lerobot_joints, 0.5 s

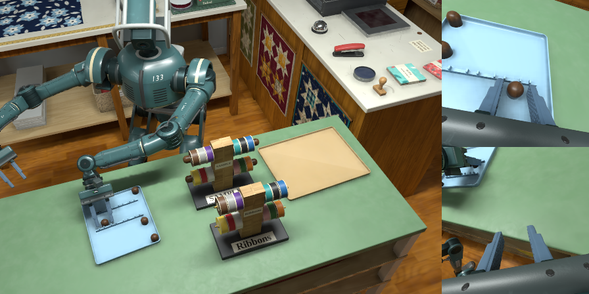R joints 55 61 -39 72 -68 77 -53, 560 -364 59, 35 69 -64, 84 -54 -11, 39. L joints 87 -7 -98 56 -137 90 100, 638 0 20, 64 41 -65, 55 -84 0, 39. Torso joints 240. Base. Camera 1316 560 1219, -67 -14 -73, -20 98 -1
{"right_j1.pos": 54.6, "right_j2.pos": 60.7, "right_j3.pos": -38.6, "right_j4.pos": 71.8, "right_j5.pos": -68.1, "right_j6.pos": 77.2, "right_j7.pos": -53.4, "right_grip.pos": 35, "left_j1.pos": 87.0, "left_j2.pos": -7.1, "left_j3.pos": -97.9, "left_j4.pos": 56.2, "left_j5.pos": -137.4, "left_j6.pos": 89.7, "left_j7.pos": 100.5, "left_grip.pos": 35, "t1.pos": 239.8, "forward.pos": 0.0, "left.pos": 0.0, "turn_left.pos": 0.0}

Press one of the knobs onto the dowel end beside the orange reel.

{"right_j1.pos": 54.6, "right_j2.pos": 60.7, "right_j3.pos": -38.6, "right_j4.pos": 71.8, "right_j5.pos": -68.2, "right_j6.pos": 77.3, "right_j7.pos": -53.4, "right_grip.pos": 35, "left_j1.pos": 86.8, "left_j2.pos": -7.1, "left_j3.pos": -98.0, "left_j4.pos": 56.2, "left_j5.pos": -137.6, "left_j6.pos": 89.4, "left_j7.pos": 100.7, "left_grip.pos": 35, "t1.pos": 239.6, "forward.pos": 0.0, "left.pos": 0.0, "turn_left.pos": 0.0}
